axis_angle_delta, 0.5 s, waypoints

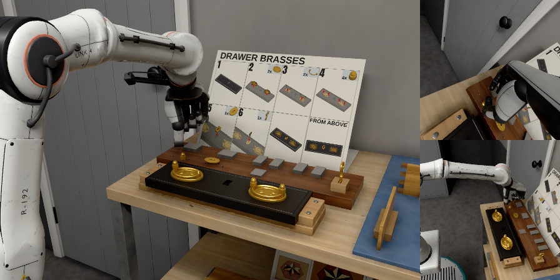R 677 128 63, -1 -1 -100, 87 50 -1, 8, tips 24 45 155, 25 88 156, 9 62 105, -14 57 94, -30 55 85. Base. Camera -158 -458 471, 80 47 -37, 50 -87 -3

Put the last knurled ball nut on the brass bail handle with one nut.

position: 0.0 0.1 -0.7; rotation: 0.74 -0.44 -0.51 0.6; gripper: 0.8; thumb: 0.0 0.0 0.0; index: -0.1 0.0 0.0; middle: -0.1 0.0 0.0; ring: 0.0 0.0 -0.1; little: 0.0 0.0 -0.1
base: 0.0 0.0 0.0
